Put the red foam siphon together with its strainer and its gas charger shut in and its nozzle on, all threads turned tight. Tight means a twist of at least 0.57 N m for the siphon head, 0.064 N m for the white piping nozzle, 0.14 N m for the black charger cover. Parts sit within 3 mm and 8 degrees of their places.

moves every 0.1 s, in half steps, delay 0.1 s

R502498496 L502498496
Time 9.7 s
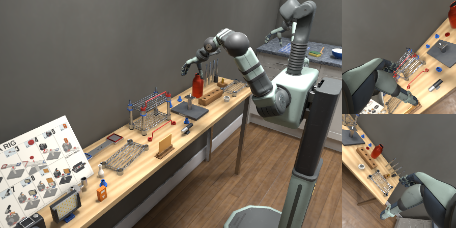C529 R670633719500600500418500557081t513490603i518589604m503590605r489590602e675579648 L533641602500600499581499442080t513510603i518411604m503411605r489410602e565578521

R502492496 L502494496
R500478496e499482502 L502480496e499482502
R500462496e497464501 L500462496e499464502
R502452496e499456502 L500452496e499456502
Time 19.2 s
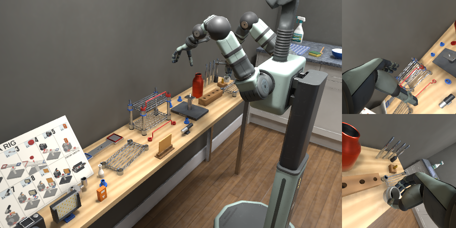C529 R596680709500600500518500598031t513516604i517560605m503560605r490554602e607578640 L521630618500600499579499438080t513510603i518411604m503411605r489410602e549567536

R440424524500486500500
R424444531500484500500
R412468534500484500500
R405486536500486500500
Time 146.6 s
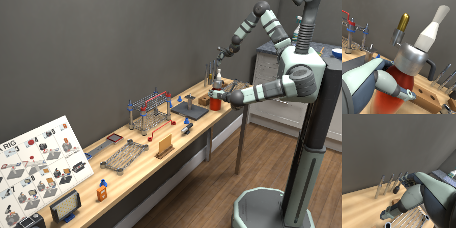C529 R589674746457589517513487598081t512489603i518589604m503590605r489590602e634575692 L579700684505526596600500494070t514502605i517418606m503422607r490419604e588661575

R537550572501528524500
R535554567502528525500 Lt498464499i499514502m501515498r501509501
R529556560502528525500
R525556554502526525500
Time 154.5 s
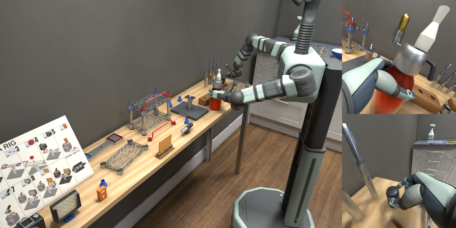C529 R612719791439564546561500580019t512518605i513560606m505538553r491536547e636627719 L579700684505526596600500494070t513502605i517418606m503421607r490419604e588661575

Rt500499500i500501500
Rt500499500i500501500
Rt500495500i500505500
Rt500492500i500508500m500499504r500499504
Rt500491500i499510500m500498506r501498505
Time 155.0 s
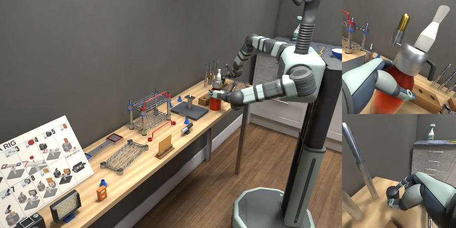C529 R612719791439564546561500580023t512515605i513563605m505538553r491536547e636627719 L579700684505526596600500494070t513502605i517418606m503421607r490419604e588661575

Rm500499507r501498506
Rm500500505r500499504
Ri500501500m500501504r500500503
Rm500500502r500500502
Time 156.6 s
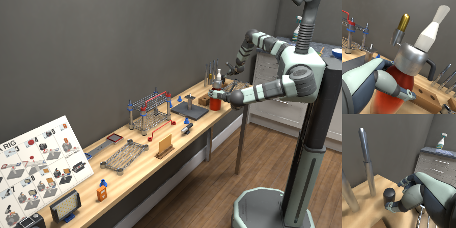C529 R614715790446578532543493590035t512507605i512571606m505536562r492534555e634618717 L579700684505526596600500494070t513502605i517418606m503421607r490419604e588661575

R503484497496476474500
R501484498496476474500
R498484499496474474500
R496484500496474474500
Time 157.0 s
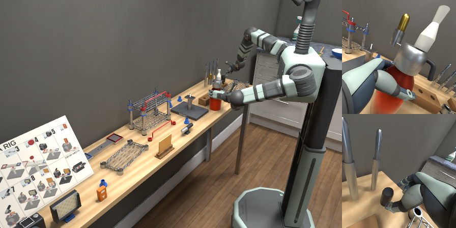C529 R614712789457588520523490597035t512507605i512571606m505536562r492534555e631615715 L579700684505526596600500494070t513502605i517418606m503421607r490419604e588661575

R495484502496476474500
R495486502496476474500e479504487
R492488503496476474500
R490488502496474474500
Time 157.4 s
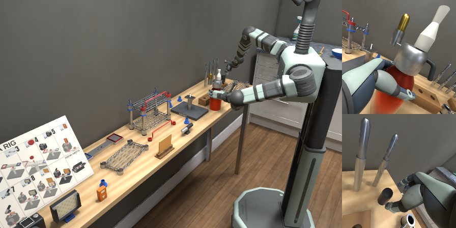C529 R613710790472596510503491600035t512507605i512571606m505536562r492534555e627615712 L579700684505526596600500494070t513502605i517418606m503421607r490419604e588661575

R490488504496474474500
R491488505496476474500
R490488504498476475500
R490490502497478477500
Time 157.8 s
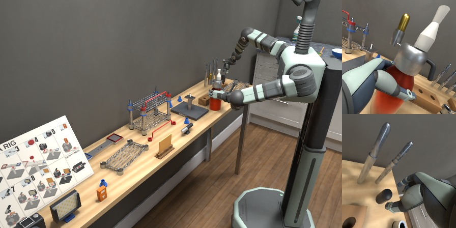C529 R611708791490599503483496599035t512507605i512571606m505536562r492534555e625616711 L579700684505526596600500494070t513502605i517418606m503421607r490419604e588661575

R492490503497482481500
R495490502498488488500
R498494499501494494500
hold
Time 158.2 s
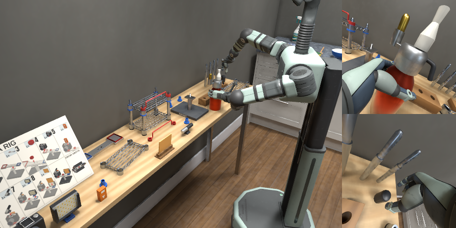C529 R610707792500600500474500596035t512507605i512571606m505536562r492534555e624617711 L579700684505526596600500494070t513502605i517418606m503421607r490419604e588661575

R502498496500500500500
hold
Ri500501500m500500501
Rt500496500i501505500m499501510r500499504
Rt500490500i503512500m498508527r499501521
Rt501485499i505515499m498532539r498523542
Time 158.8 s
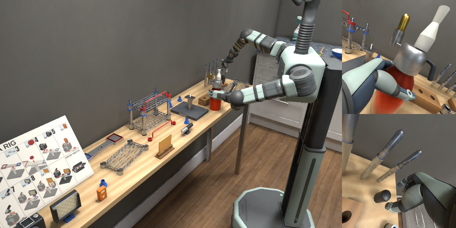C529 R610707792500600500474500596038t512505605i513575606m505536568r492533558e624617711 L579700684505526596600500494070t513502605i517418606m503421607r490419604e588661575

Rt501486499m499550532r498546542
Ri503506498m500538516r499554524
Ri501503499m501523501r500533505
Rm500511499r500517498
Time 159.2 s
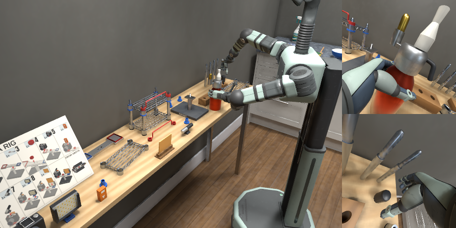C529 R610707792500600500474500596081t513490603i518588604m503581606r490580604e624617711 L579700684505526596600500494070t513502605i517418606m503421607r490419604e588661575

hold
hold
hold
hold
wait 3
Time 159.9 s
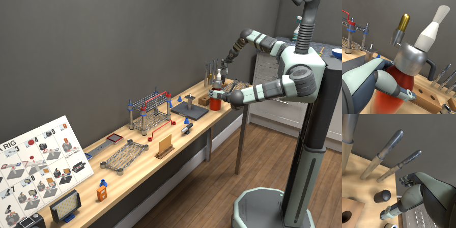C529 R610707792500600500474500596081t513489603i518590604m503590605r490590602e624617711 L579700684505526596600500494070t513502605i517418606m503421607r490419604e588661575

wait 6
R499522497t500508501i500493501m500498500r500498500
R496548498t500511501i500490501m500494500r500494500
R500558500t500513501i500488501m500491500r500491500
R501552498t499512500i500489500m500489500r500490500
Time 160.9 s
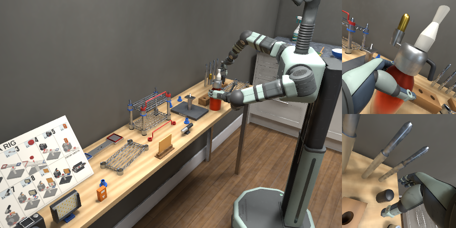C529 R609714792500600500474500596073t513498604i518581605m503586605r490586602e625624712 L579700684505526596600500494070t513502605i517418606m503421607r490419604e588661575

R502530496t499511500i500489500m500489500r500490500
R502508496t500506500i500495500m500489500r500489500
Rt500505500i500495500m500493500r500490500
Rm500495500r500495500
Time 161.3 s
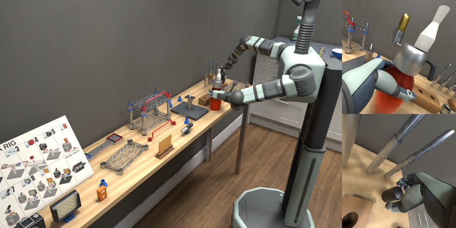C529 R609720792500600500474500596051t512509604i518570605m503574605r490574602e625628713 L579700684505526596600500494070t513502605i517418606m503421607r490419604e588661575

Ri500499500m499500500r500497500
Rt500506500i500497500m500499500
R502498496t500501500i500499500m500497500
R500498496t500503500i500497500m500498500
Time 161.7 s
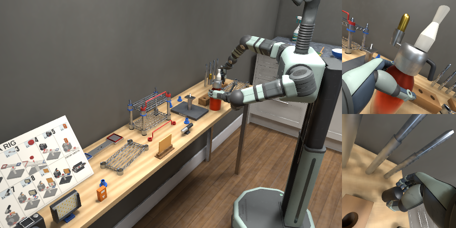C529 R609720792500600500474500596043t513513604i518567605m503570605r490568602e625628713 L579700684505526596600500494070t513502605i517418606m503421607r490419604e588661575

Rt500498500i500501500m500498500
R502498496i500501500
Ri500501500
hold
Rt500503500i500497500m500497500r500496500
R503502499t500505500i500495500m500495500r500495500
R503504499i500495500m500495500r500495500
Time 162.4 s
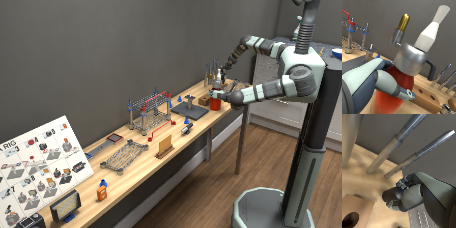C529 R609720792500600500474500596040t512513604i518566605m503566605r490566602e625628713 L579700684505526596600500494070t513502605i517418606m503421607r490419604e588661575

Rt500504500i500495500m500495500r500495500
Rt500504500i500495500m500495500r500495500
Ri500495500m500495500r500495500
Rt500499500i500498500m500499500r500495500
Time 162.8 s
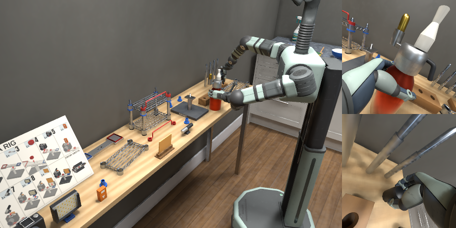C529 R609721793500600500474500596030t513517604i518560605m503560605r490560602e626629713 L579700684505526596600500494070t513502605i517418606m503421607r490419604e588661575

Rt501511498i500495499m500497499r500496500
Rt502523494i500489497m500495498
Rt503531489i499484495m500492497
R503496497m501491497
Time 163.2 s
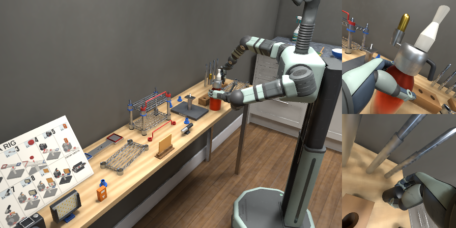C529 R609721792500600500474500596028t513519604i518559605m503560605r490555602e626629713 L579700684505526596600500494070t513502605i517418606m503421607r490419604e588661575

R503492497t503529489i499481494m501488496r500498500
R503476497
R502450496
R502428496
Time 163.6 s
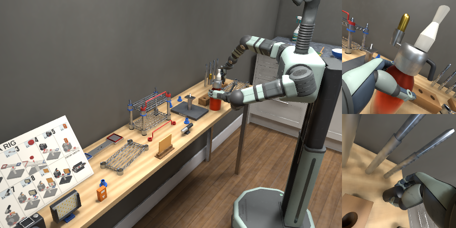C529 R610719793500600500474500596026t513521604i518559605m503560605r490554602e625627713 L579700684505526596600500494070t513502605i517418606m503421607r490419604e588661575

R501418492
R499410487
R496400479e487430470
R494394473500494500500
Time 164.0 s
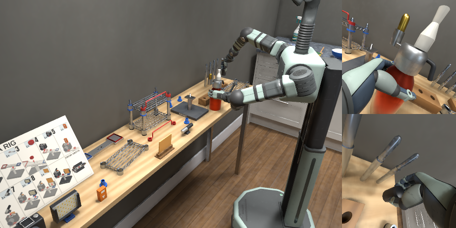C529 R609703791500600500474500596026t513521604i518559605m503560605r490553602e624613710 L579700684505526596600500494070t513502605i517418606m503421607r490419604e588661575

R495392472500486500500
R496394472500476500500
R495394472500468500500
R492396468500462500500
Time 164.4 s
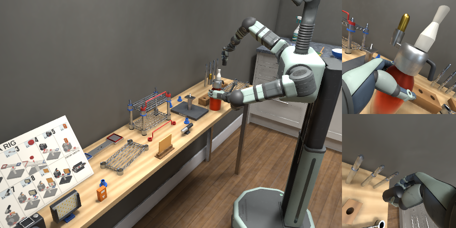C529 R607678786499600500461499592026t513521604i518559605m503560605r490553602e625593702 L579700684505526596600500494070t513502605i517418606m503421607r490419604e588661575

R489398459501462498500
R485406448501462498500
R481416433500462500500
R477430421498460499500
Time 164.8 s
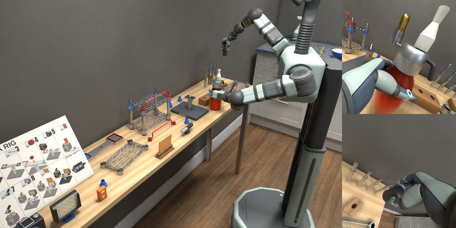C529 R604659778500600501440499580026t513521604i518559605m503560605r490553602e629583696 L579700684506526596600500494070t513502605i517418606m503421607r490419604e588661575

R473446410498460499500
R467464403500462500500e489474450
R467480399500462500500
R466490396500462500500
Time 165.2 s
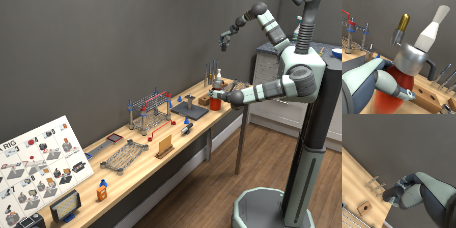C529 R597647758499600501417499556026t513521604i518559605m503560605r490553602e628573683 L579700684505526596600500494070t513502605i517418606m503421607r490419604e588661575

R466496396500462500500
R466498396500462500500
R464500396500460500500
R466498396500460500500
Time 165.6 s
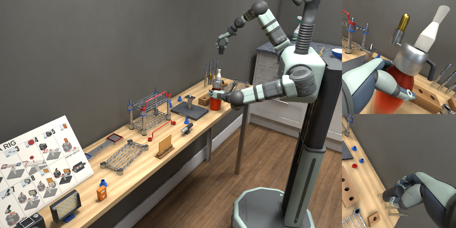C529 R590647739499600501406499534026t513521604i518559605m503560605r490553602e626571674 L579700684505526596600500494070t513502605i517418606m503421607r490419604e588661575

R466498396498462499500e485500454
R466498396498462499500
R466500396501462498500
R466500396500462500500e498494458
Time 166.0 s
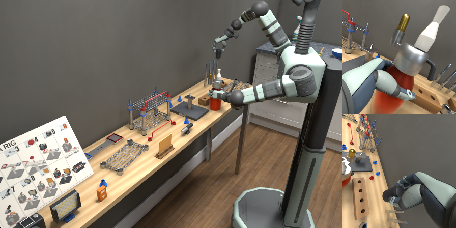C529 R580647714499600500400499502026t513521604i518559605m503560605r490553602e623570661 L579700684505526596600500494070t513502605i517418606m503421607r490419604e588661575

R467498395500462500500e506492466 Lt499464499r500509501
R466498396500460500500e505494467
R466498396500460500500e507494473
R467500399500462500500e504498476
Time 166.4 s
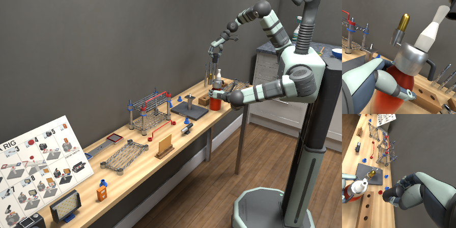C529 R572647692500600500404500473026t513521604i518559605m503560605r490553602e625568653 L579700684505526596600500494070t513502605i517418606m503421607r490419604e588661575

R468504406500462500500e500500485
R477520427500464500500e492504503
R488540462500472500500
R497540488500468500500
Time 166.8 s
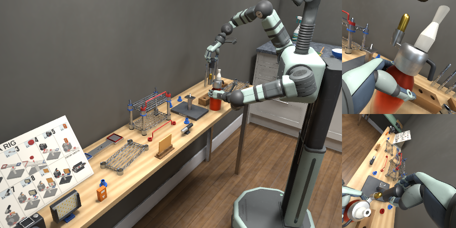C529 R566650675500600500414500449026t513521604i518559605m503560605r490553602e623569652 L579700684506526596600500494070t513502605i517418606m503421607r489419604e588661575

R502520496500454500500
R504504500500436500500e493516582
R504500500500416500500e500522607
R503498499500404500500e496536616
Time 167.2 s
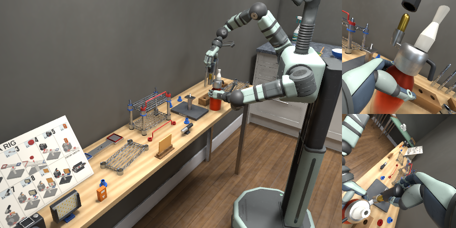C529 R566654675500600500434500425026t513521604i518559605m503560605r490553602e621572661 L579700684505526596600500494070t513502605i517418606m503421607r489419604e588661575

R501498498500402500500e489552608
R501496498501402498500e483570597
R503498497503400499500e476584583
R504498500502412501500
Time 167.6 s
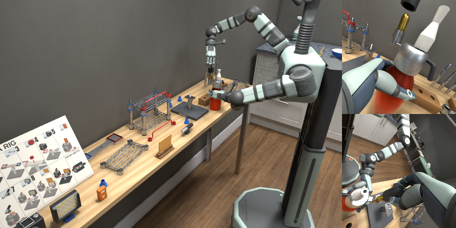C529 R566654675500600500510500401026t513521604i518559605m503560605r490553602e619586688 L579700684505526596600500494070t513502605i517418606m503421607r489419604e588661575

R504496502500450500500
R503496499501484498500
hold
R505500493
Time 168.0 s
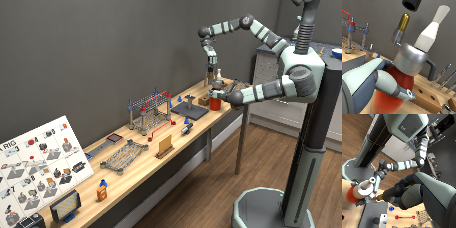C529 R565654676500600500541500409026t513521604i518559605m503560605r490553602e617593692 L579700684505526596600500494070t513502605i517418606m503421607r489419604e588661575

R504500495502500501500
hold
hold
hold
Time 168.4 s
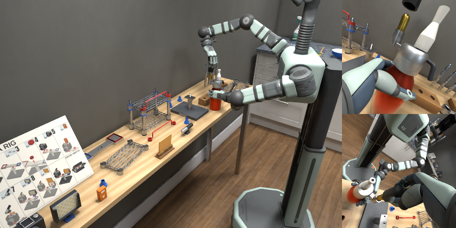C529 R566654676499600500541501409026t513521604i518559605m503560605r490553602e617592692 L579700684505526596600500494070t513502605i517418606m503421607r489419604e588661575

hold
hold
R506502496
hold
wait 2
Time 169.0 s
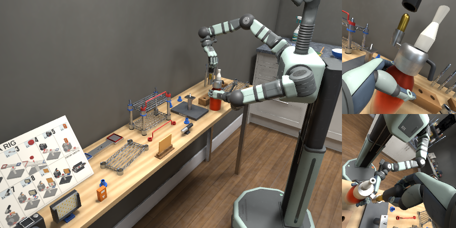C529 R566655675500600500541500409026t513521604i518559605m503560605r490553602e617592691 L579700684505526596600500494070t513502605i517418606m503421607r489419604e588661575

R501518498
R498536499
R498546499
R501542498
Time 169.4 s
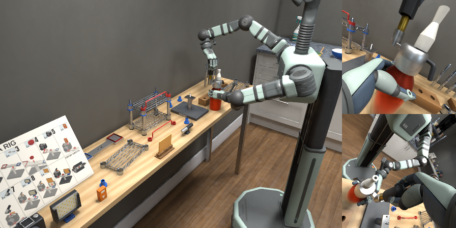C529 R565661676500600500541500409026t513521604i518559605m503560605r490553602e614594690 L579700684505526596600500494070t513502605i517418606m503421607r489419604e588661575

R503526497e492506494
hold
hold
hold
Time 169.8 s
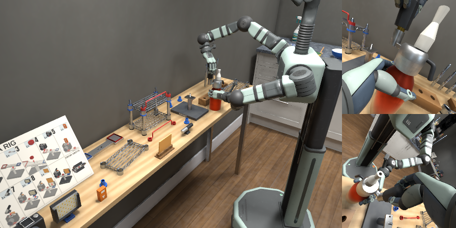C529 R566664676500600500541500409026t513521604i518559605m503560605r490553602e613594688 L579700684505526596600500494070t513502605i517418606m503421607r489419604e588661575

hold
R503502497
R503506497
R503508497
R503506497
R503506497
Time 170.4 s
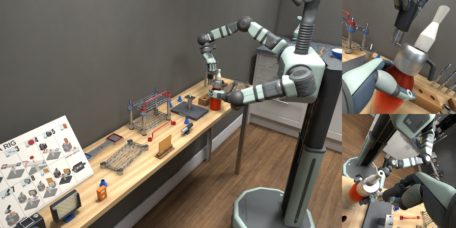C529 R566666676499600500541501409026t513521604i518559605m503560605r490553602e612595688 L579700684505526596600500494070t513502605i517418606m503421607r489419604e588661575

R503506497t502528490m502488496
R502504496
hold
hold
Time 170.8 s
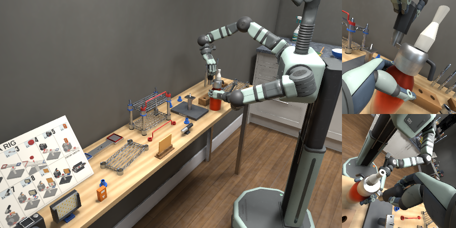C529 R566667676500600500541500409026t513521604i519559605m504560605r490553602e612595688 L579700684505526596600500494070t513502605i517418606m503421607r489419604e588661575

hold
hold
hold
R503498499
Rt504529489m500488496
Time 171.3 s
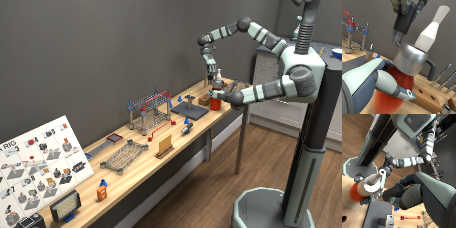C529 R565667676500600500541500409026t512520604i519558605m505560605r490553602e612595688 L579700684506526596600500494070t513502605i517418606m503421607r489419604e588661575

hold
hold
R503500497500524500500
R503500497500552500500
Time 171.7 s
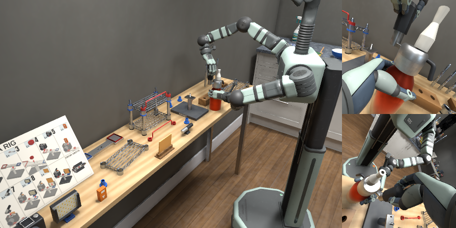C529 R565667676500600500535500406026t512520604i519558605m504560605r490553602e613594687 L579700684506526596600500494070t513502605i517418606m503421607r489419604e588661575

R504498495499580502500
R504496495499598502500
R504496495499608502500
R502498494499610502500
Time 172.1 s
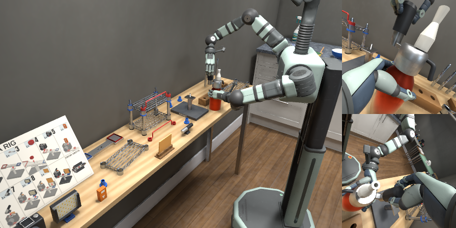C529 R566667676500600500478500402026t512520604i519558605m504560605r490553602e617583682 L579700684505526596600500494070t513502605i517418606m503421607r489419604e588661575

R502498494500610500500t506529489
R500498496500610500500
R500498496500612500500
R500498496500612500500
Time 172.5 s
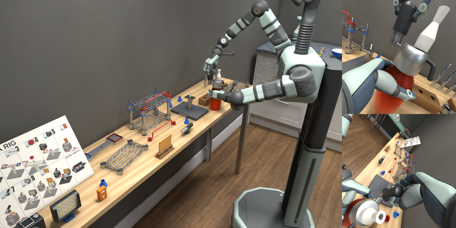C529 R565667675500600500409500459026t513520604i519558605m504559605r490553602e628568666 L579700684506526596600500494070t513502605i517418606m503421607r489419604e588661575

R500498496501610503500
R500498496501610503500e509490397
R500498496499610502500e509496432
R498498499499612502500e499504467
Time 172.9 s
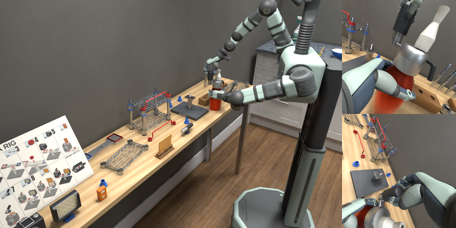C529 R565667675500600500407500537026t514520604i519558605m504559605r490553602e630565647 L579700684506526596600500494070t513502605i517418606m503421607r489419604e588661575

R498496499499612502500e480514491
R498496499499612502500e462526503
R498496499499612502500e448536495
R498496499499614502500
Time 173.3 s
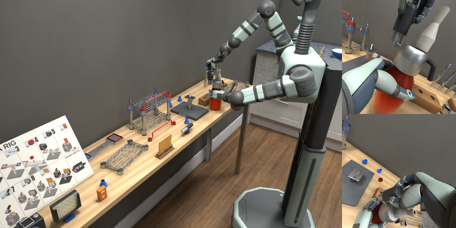C529 R565667676500600500463500593026t514520604i519558605m504559605r490553602e624569645 L579700684506526596600500494070t513502605i517418606m503421607r489419604e588661575

R501496498499614502500
R501496498497612501500
R503496499497612501500
R502498501497612501500
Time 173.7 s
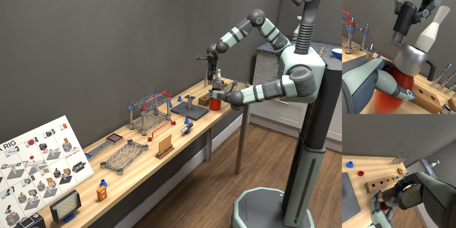C529 R565667676500600501543500590026t514520604i519558605m504559606r490553602e612581642 L578700684506526596600500494070t513502605i517418606m503421607r489419604e588661575

R503498499497612501500
R503498499497612501500
R503498497497612503500e459572515
R503498497497610503500e475542544
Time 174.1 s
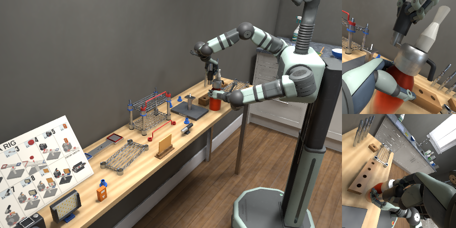C529 R565667676500600501592500538026t514520604i519558605m504559605r490553602e603594642 L578700684505526596600500494070t513502605i517418606m503421607r489419604e588661575

R506496501497610501500e488516575
R508496501498610499500e499502595
R506496501498610499500e505502602
R505496498497606501500t502523493i498485496m500492497e512506605
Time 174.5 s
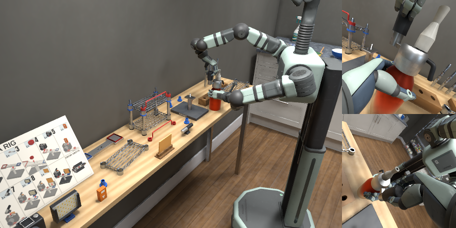C529 R565667676500600500591500459026t514520604i519558605m504559605r490553602e601598656 L579700684505526596600500494070t513502605i517418606m503421607r490418604e588661575

R505496498500576500500t500508498i499495499m500497499e516504585
R505496498500540500500t500499500i500501500m500501500 Lr502509501
R504496495500494500500r500501500
R502498494500456500500t501500500i500501500m500501500r500502500
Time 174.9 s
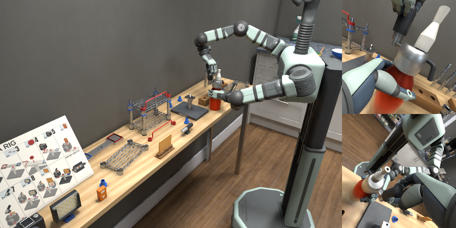C529 R565667677499600500564500423030t514518605i519560606m504561606r490553602e604598674 L579700684505526596600500494070t513502605i517418606m503421607r490418604e588661575

R502498494502422501500t501500500
R502498496502402501500t500498500i500503500m500503500r500504500
R502498496502396501500t499493500i500507500m500506500r500509500
R502498496502394501500t498492500i500508500m500507500r500511500
